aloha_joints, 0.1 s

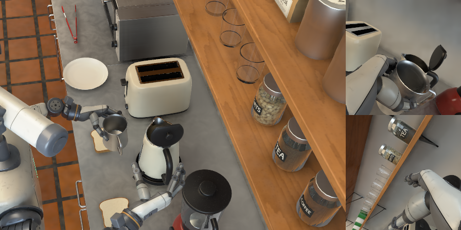R joints 13 33 1 144 49 -44 101, 408 -73 545, 26 95 17, 96 -27 3, 96, tips 15 -12 123, 21 106 124, 4 106 125, -13 107 122, -28 104 102. L joints -40 28 31 113 102 -31 4, 366 305 228, 54 -73 -42, -82 -56 -7, 74, tips 16 -3 124, 20 -91 125, 3 -92 125, -13 -92 121, -27 -87 109. Torso joints 789. Camera 186 -705 1569, 23 60 -77, 96 -26 9
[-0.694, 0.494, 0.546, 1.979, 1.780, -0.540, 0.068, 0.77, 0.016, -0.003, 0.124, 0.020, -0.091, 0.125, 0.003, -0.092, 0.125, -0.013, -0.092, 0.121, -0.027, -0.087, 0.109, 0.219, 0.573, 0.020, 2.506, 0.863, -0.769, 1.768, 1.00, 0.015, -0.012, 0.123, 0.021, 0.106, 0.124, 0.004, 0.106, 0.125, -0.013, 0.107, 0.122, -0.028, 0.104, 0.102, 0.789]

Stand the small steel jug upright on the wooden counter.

[-0.668, 0.381, 0.521, 1.854, 1.867, -0.644, -0.130, 0.61, 0.018, -0.043, 0.118, 0.020, -0.070, 0.124, 0.004, -0.079, 0.124, -0.012, -0.086, 0.121, -0.028, -0.086, 0.109, 0.218, 0.573, 0.020, 2.507, 0.862, -0.769, 1.768, 1.00, 0.015, -0.012, 0.123, 0.021, 0.106, 0.124, 0.004, 0.106, 0.125, -0.013, 0.107, 0.122, -0.028, 0.104, 0.102, 0.789]
